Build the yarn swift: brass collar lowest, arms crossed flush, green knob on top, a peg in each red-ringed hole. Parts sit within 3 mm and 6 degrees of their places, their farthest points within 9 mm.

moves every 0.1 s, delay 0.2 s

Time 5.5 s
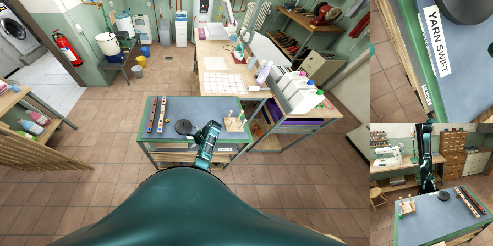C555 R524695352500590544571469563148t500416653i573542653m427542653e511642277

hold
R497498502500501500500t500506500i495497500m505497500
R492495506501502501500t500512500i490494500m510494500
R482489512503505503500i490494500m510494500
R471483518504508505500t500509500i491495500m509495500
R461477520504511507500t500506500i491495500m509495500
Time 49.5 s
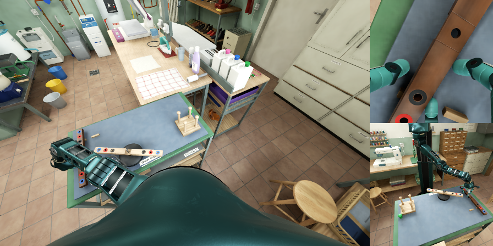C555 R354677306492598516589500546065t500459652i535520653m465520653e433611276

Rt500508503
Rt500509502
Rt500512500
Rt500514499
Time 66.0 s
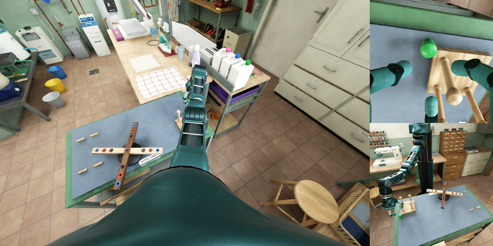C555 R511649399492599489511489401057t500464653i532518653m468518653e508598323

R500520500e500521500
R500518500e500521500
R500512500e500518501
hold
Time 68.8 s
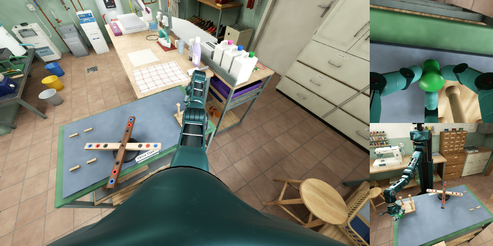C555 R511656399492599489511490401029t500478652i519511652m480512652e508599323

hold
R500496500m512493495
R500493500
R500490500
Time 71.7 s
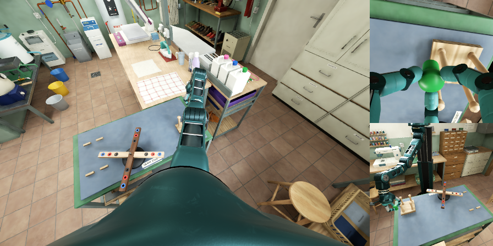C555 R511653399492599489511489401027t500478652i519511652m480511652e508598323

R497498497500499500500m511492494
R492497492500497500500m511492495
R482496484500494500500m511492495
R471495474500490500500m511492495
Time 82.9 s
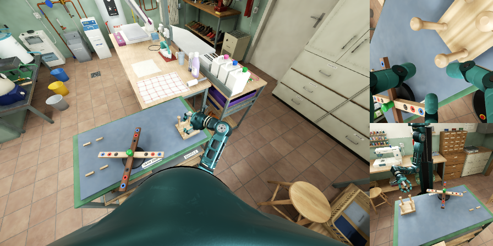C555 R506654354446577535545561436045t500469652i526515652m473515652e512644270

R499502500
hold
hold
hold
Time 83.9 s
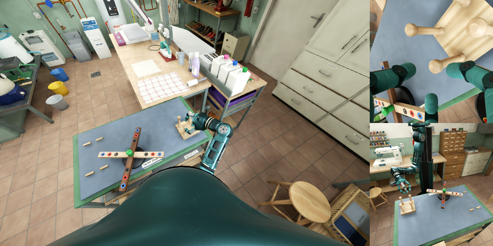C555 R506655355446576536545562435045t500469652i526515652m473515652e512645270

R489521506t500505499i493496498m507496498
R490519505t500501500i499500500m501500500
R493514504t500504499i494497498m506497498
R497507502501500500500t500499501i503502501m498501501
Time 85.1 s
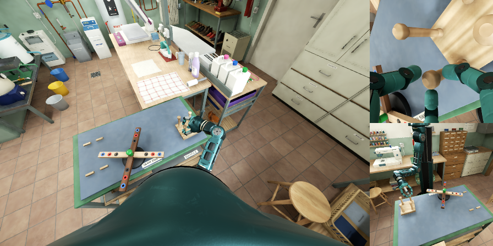C555 R501665357446576536545562436027t500479653i520511652m481511652e510646268

Rt500505500i496498500m504498500
Rt500501500
Rt500508496i489494495m511494495
Rt500517491i479488487m521488487
Rt500523486i472484480m528484480
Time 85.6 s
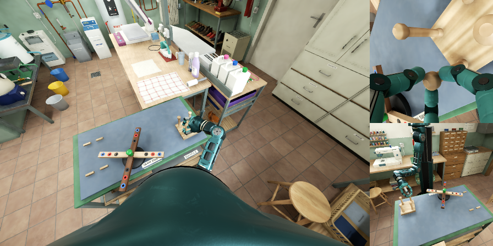C555 R501665357446576536545562436021t500482653i517510653m484509653e510646268

R500499500t500522488
R500494500i473485482m526485482
R500488500t500520489
R498478499
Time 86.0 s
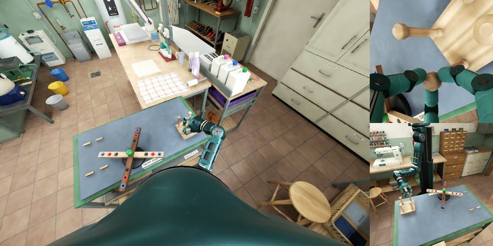C555 R501664357446576536545562436018t500484652i516509652m485509652e510645268

R494472498500499500500
R481476494500497500500
R466484488500495500500
R452490483500494500500
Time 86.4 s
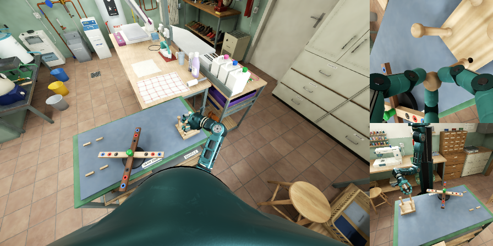C555 R498654356446576535546562437018t500484652i516509652m485509652e509645269

R446492482500493500500
R444493481500492501500
R445492481500492501500
R445492481500493501500
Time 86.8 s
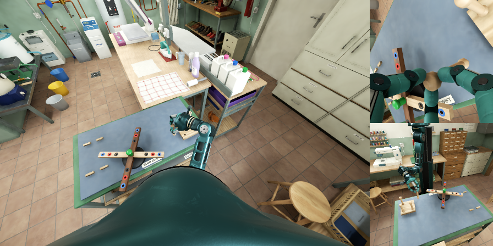C555 R474650348442576529553562442018t500484652i516509652m485509652e503647265

R445492481500493500500
R445492481500492501500
R445492481500492501500
R445492481500492501500
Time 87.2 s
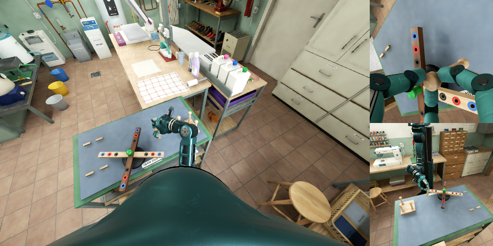C555 R454647341440576524558562447018t500484652i516509652m485509652e498648262

R445492482500493500500
R445491482500493500500
R445491481500493501500
R445492481500492501500
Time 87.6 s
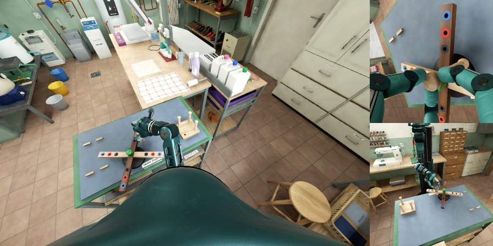C555 R431644334438577517563562453018t500484652i516509652m485509652e492648263

R445492481500492501500
R445492481500492501500
R446492481500493501500
R449494482500493500500
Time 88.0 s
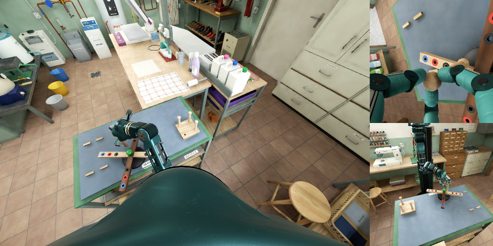C555 R407641326436576510567562460018t500484652i516509652m485509652e484646267

R454495485500494500500
R467501489500495500500
R482506494500497501500
R494506498
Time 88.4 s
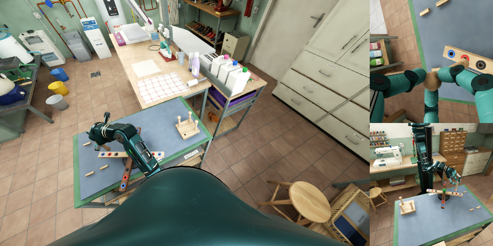C555 R389640320435576504571562466018t500484652i516509652m485509652e475643270

hold
hold
hold
R500500500
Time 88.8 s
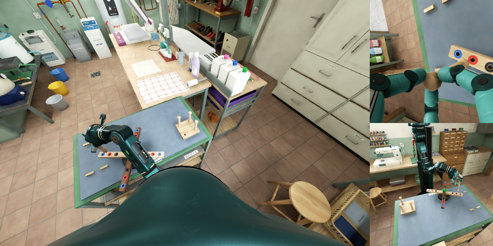C555 R387641319435576503571562467018t500484652i516509652m485509652e475643270

R500503500
R500509500499500500500
R500515501498500499500
R500519502498500499500
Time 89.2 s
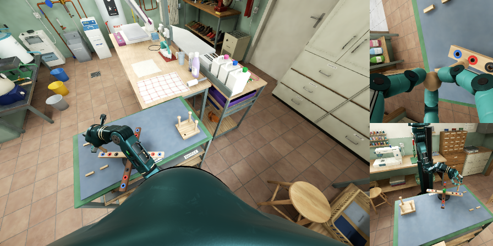C555 R387643319435576503571562467018t500484652i516509652m485509652e475643269

R500518501
R500514500
R499509500500500498500
R497507500500500497500
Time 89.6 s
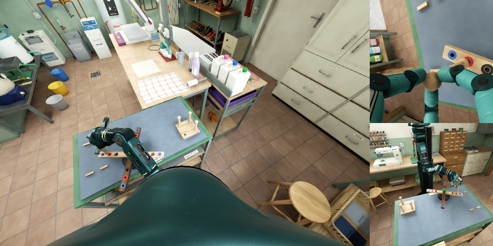C555 R387650320436576502571561466018t500484652i516509652m485509652e477644268

R496506500500500497500
R496507500500500497500
R497506500500500497500
hold
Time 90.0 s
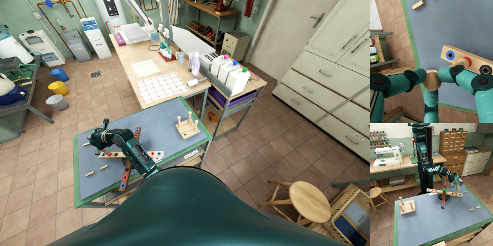C555 R385652320439579502574558466018t500484652i516509652m485509652e475643269

hold
hold
R500505500
R499509500500500499500
R499512500
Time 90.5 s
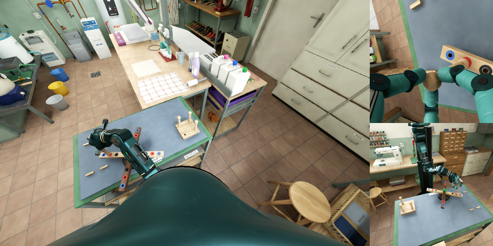C555 R385652320439580502574557466018t500484652i516509652m485509652e475643269

R499514500500500498500
R500515500
R499514500500500498500
R500511500
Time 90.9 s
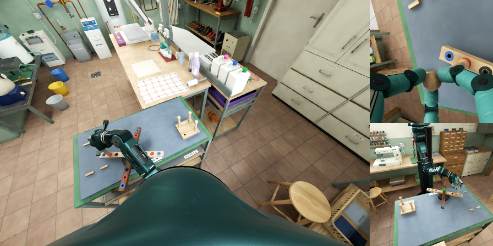C555 R385656320440580502575557466018t500484652i515509652m485508652e475643269

hold
R501509499499500498500
hold
hold
R501504500500500500500
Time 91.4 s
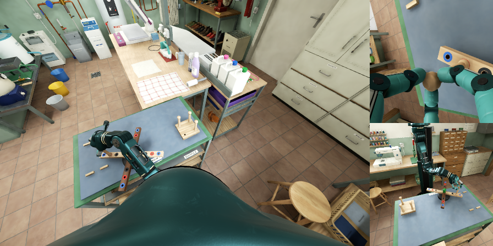C555 R384656320440580502575557466018t500483652i515509652m485508652e475643269

R502501500500500501500
R504498500500500503500
R505496500500500505500
R505495500500500505500
R505495500500500504500
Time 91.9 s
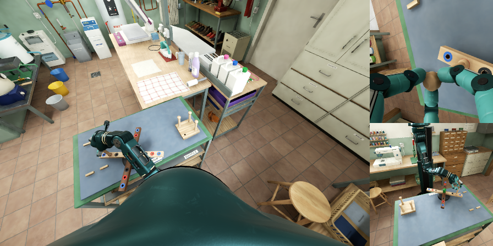C555 R386656320438578502573559466018t500483652i515509652m485508652e477644267

R503497500
hold
hold
Rt500516492i480488487m520489487
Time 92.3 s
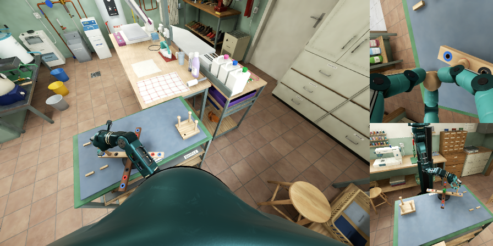C555 R387654320434575502570562466018t500483652i515509652m485508652e478645266

Rt500505498i493496497m507496497
Rt500499500i501500500m499500500
Rt500499500
Rt500498500i501501500m499501500
Rt500498500i501501500m499501500
Rt500494500i504503500m495503500
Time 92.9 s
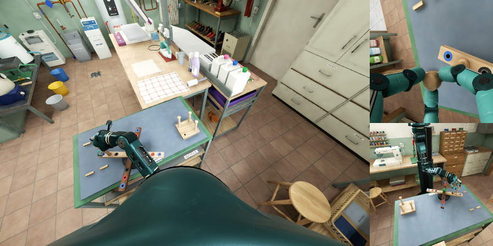C555 R387654320434576502570562466024t500480652i518510652m483510652e478645266

Rt500492500i508504500m492504500
Rt500493500i506503500
hold
hold
Rt500499500
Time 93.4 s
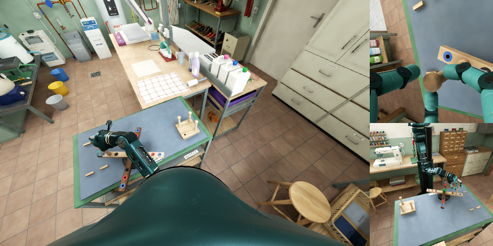C555 R387654320434575502570562466039t500472652i524514652m476514652e478645266

hold
R501499500
R502498500
R506494500
R511490501
R524488506500501500500
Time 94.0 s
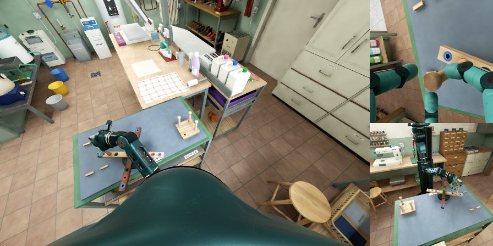C555 R388654320434575502570562466040t500472652i524514652m475514652e479645266

R537488513500503500500
R547493520500505500500
R551498525500506500500
R552502528500506500500
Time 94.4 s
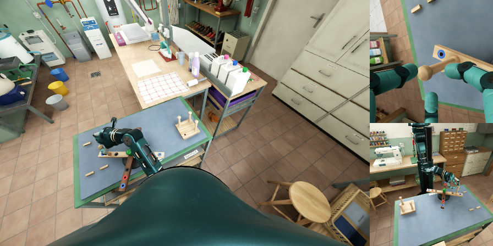C555 R399649323434575505569562464040t500472652i524514652m475514652e484646266

R552502528500506500500
R552502527500506500500
R552502527500507499500
R552502527500507499500
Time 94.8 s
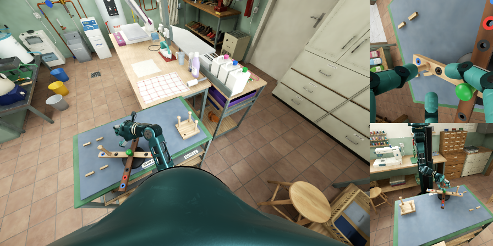C555 R423649335435575511565563457040t500472652i524514652m475514652e491647266

R552502528501506499500
R552502528501506500500
R552502528500507500500
R552501527500507499500
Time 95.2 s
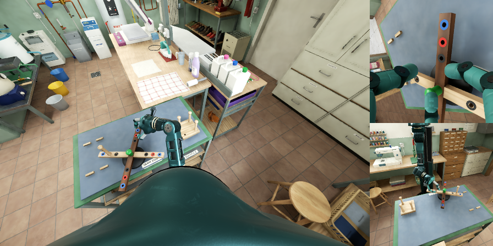C555 R445650347436575517561563452040t500472652i524514652m475514652e496646269

R553501527500506499500
R552501527500506499500
R552502528500507500500
R552502528501507500500
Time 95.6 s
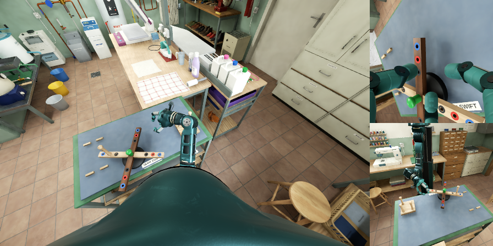C555 R464650356438575522557563447040t500472652i524514652m475514652e503644275

R552502527501506499500
R549503525500506499500
R543505523500506499500
R528508517500505500500
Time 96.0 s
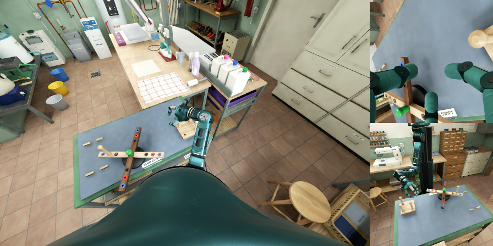C555 R488651369441575529552563442040t500472652i524514652m475514652e511640283

R513510510
R503507504
R500503501500501499500
hold
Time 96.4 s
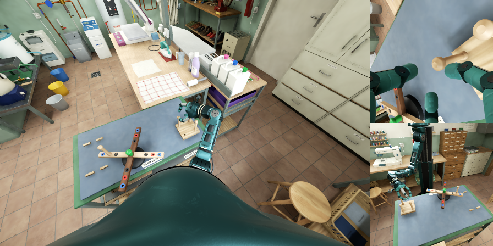C555 R496655373441575531549563440040t500472652i524514652m475514652e514638285

hold
R498504501t500502500i498499500m502499500
R495510502t500504499i495497498m505497498
R491517504t500502500i498499500m502499500
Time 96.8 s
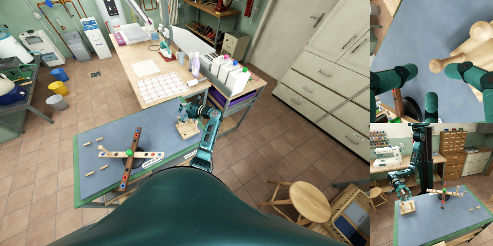C555 R496655374442575532549563440040t500472652i524514652m475514652e514638285

R489521505501500499500t500504499i494497498m506497498
R490519505t500499501i501501501m499501501
R493514503
R497507502
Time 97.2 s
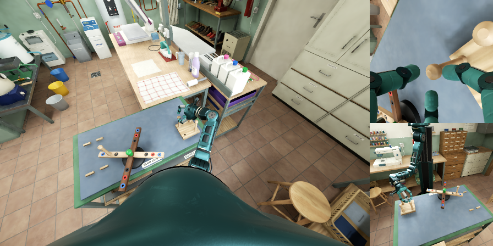C555 R493662375443575532549563440031t500475652i520512651m480512651e512638285

R499503500
hold
hold
Rt500506500i496498500m504498500
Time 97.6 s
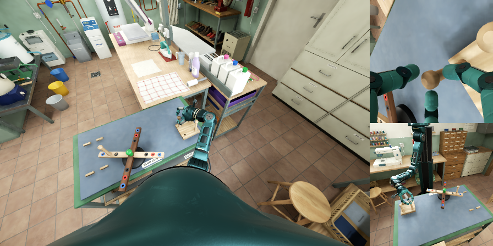C555 R491665376443575532549563440036t500474653i522513652m478513652e511638285

hold
Rt500506500i496498500m504498500
Rt500506500i496497500m504498500
Rt500506500i496498500m504498500
Rt500506500i496497500m504498500
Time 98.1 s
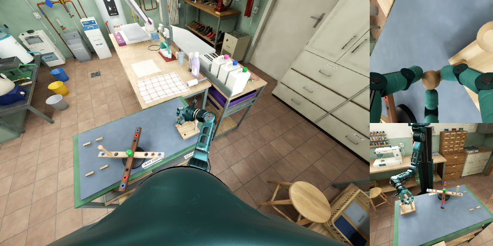C555 R491665376443575532549563440025t500481653i518510652m482511652e511638285

Rt500505498i495497498m505497498
Rt500513493i485491491m515491491
Rt500520488i475486484m525486484
Rt500522487i473484481m527484481
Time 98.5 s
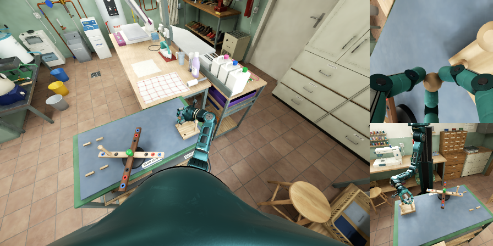C555 R491665376443575532549563440019t500484653i516509652m484510652e511638285

R500497500
R500492500
R500484500
R499475499
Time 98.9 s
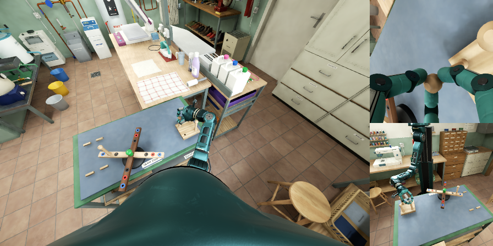C555 R491664376443575532549563440018t500485652i515509652m484509652e511638285

R493473492500498500500
R484479480500495500500
R475487468500491500500
R469491461500489501500
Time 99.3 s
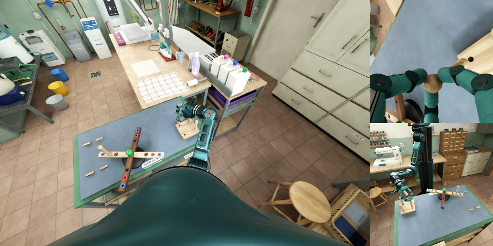C555 R487654370442576530552563442018t500485652i515509652m484509652e510639284

R465492457500488501500
R465492456499488500500
R465492456499488500500
R465492457500488501500
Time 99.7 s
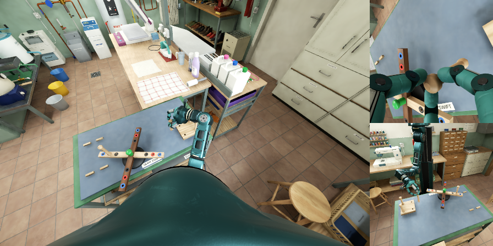C555 R473650353438576520561563451018t500485652i515509652m484509652e505644276

R465492456500487501500
R465492456499487500500
R465492457499488500500
R465492457500488501500
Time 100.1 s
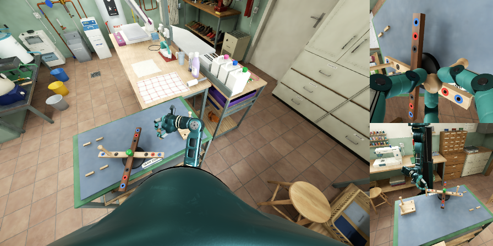C555 R460647337435576510567563461018t500485652i515509652m484509652e501647267

R465492457500488501500
R465492456499488501500
R465492456499488501500
R465492457500488500500i473486482m527485482
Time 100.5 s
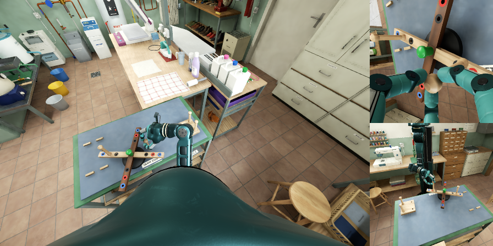C555 R443644317434575498573563474018t500485652i515509652m484509652e497648260

R465492457500488500500i473486482m527485482
R464492457500488501500t500520489i473486482m527485482
R466493458499488501500i473486482m527486482
R468494461499489501500i473486482m527486482
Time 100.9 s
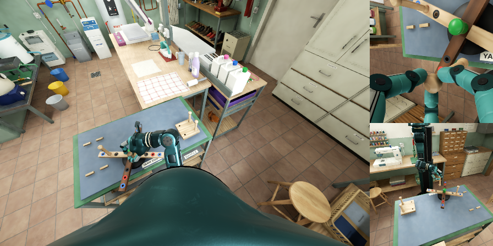C555 R428640299436575487577563487018t500485652i515509652m484509652e495649255

R476498469500491500500i473486482m527486482
R485504481500494501500i473486482m527486482
R493506492500496501500i473486482m527486482
R498504497i473486482m527486482
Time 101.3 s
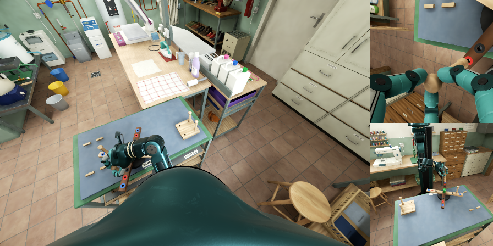C555 R420640288438576480578563495018t500485652i515509652m484509652e493649253

R500501500i473487482m527486482
Ri473487482m528486482
Ri473487482m528486482
R499504500499500499500i473487482m528486482
R498510501498500497500i473487482m528486482
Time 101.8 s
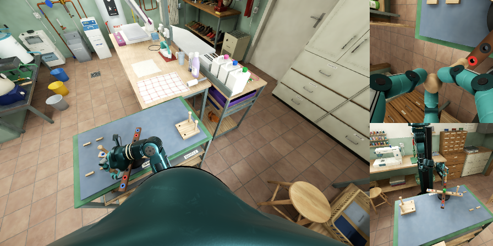C555 R419641287438575479577563497018t500485652i515509652m484509652e493649253

R497515501498500496500i473487482m528486482
R497518501498500495500i473487482m528486482
R498518500499500496500i473487482m528486482
R499513499i473487482m528486482
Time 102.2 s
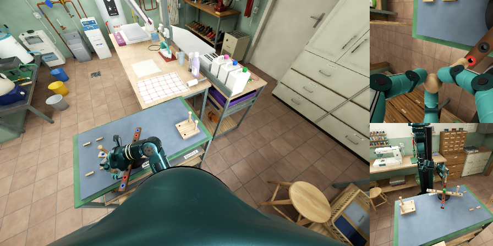C555 R418647287441578476580559495018t500485652i515509652m484509652e493649253

R500509498501500499500i473487482m528486482
R500507497503500500500i473487482m528486482
R500507497504500500500i473487482m528486482
R500507496503500500500i472487482m528486482
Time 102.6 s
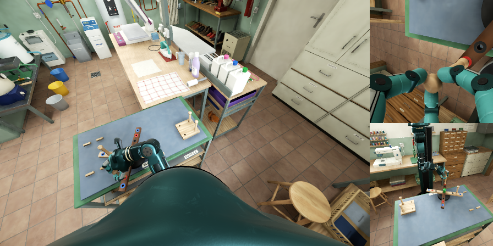C555 R418651287443579478582558496018t500485652i515509652m484509652e494649250

R500506497502500500500i473487482m528486481
Ri473487482m528486481
Ri473488482m528486481
Ri473488482m528486481
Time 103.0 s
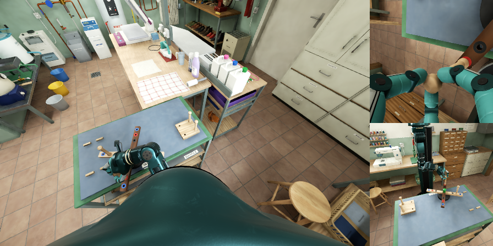C555 R418653286443580480581558498018t500485652i515509652m484509652e495650248

Ri473488482m528486481
R500503500i473488483m528486482
R500506500501500500500i473488483m528486482
R500510499i473488483m528486482
R500512499i473488483m528487482
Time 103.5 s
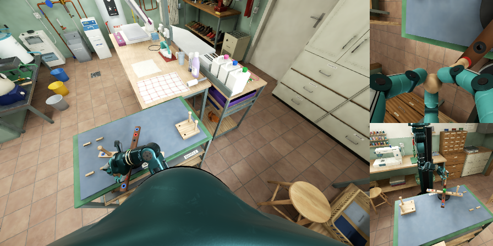C555 R418654286443580481581558498018t500485652i515509651m484509652e496650248

R500513500501500500500i473488483m528487482
R500513500i473488483m528487482
R500511500i473488483m528487482
R500509500i473488483m528487482
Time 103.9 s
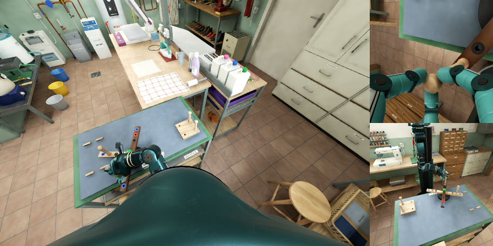C555 R418657286442579482581559499018t500485652i515509651m484509652e497650246

Ri474489484m528486482
Ri474489484m528486482
Ri474489484m528486482
R499503499i476490485m529486480
